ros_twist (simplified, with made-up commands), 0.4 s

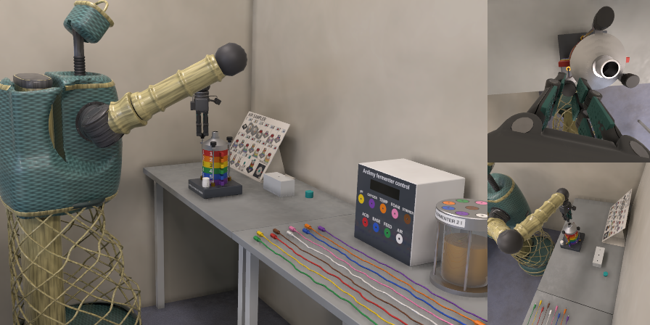R 571 -1 263, 2 -1 -100, -41 -91 0, 22. Base. Camera -618 -2487 780, 48 85 -23, 87 -49 2

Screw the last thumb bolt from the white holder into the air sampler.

twist: {linear: {x: 0.002, y: 0.000, z: -0.026}, angular: {x: 0.01, y: 0.02, z: 0.00}}
gripper: {position: 0.013}
cmd_vel: {linear: {x: 0.000, y: 0.000}, angular: {z: 0.000}}
